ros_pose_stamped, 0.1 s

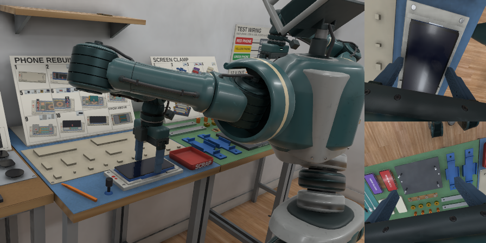R 312 -272 271, 0 0 -100, 0 100 0, 110. L 345 232 34, -1 1 -100, -100 0 1, 83. Base. Camera -346 793 460, 68 -67 -31, -67 -73 11
right_pose: {position: {x: 0.3122, y: -0.2723, z: 0.2707}, orientation: {x: 0.000, y: -1.000, z: 0.000, w: 0.000}}
right_gripper: {position: 0.1100}
left_pose: {position: {x: 0.3450, y: 0.2325, z: 0.0338}, orientation: {x: -0.707, y: 0.708, z: 0.006, w: 0.000}}
left_gripper: {position: 0.0833}
base: {forward: 0.0000, left: 0.0000, turn_left: 0.000}

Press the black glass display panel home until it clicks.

left_pose: {position: {x: 0.3450, y: 0.2325, z: 0.0378}, orientation: {x: -0.706, y: 0.708, z: 0.006, w: 0.001}}
left_gripper: {position: 0.0543}
base: {forward: -0.0001, left: 0.0002, turn_left: 0.000}
